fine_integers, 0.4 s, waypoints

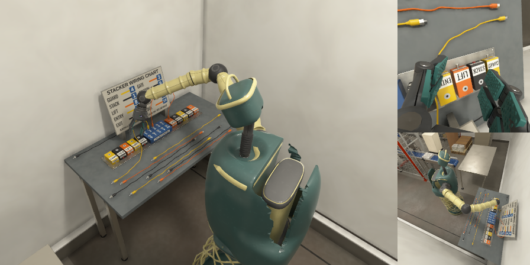R 861 -166 1035, 2 43 -90, 59 72 36, 60. Base. Camera -263 829 2212, 42 -65 -63, -83 -55 1
86057,-16568,103539,-9290,-28023,-6429,5975,0,0,0

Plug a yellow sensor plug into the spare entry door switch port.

83023,-5097,102548,-12246,-23051,-9391,5978,1,0,-3
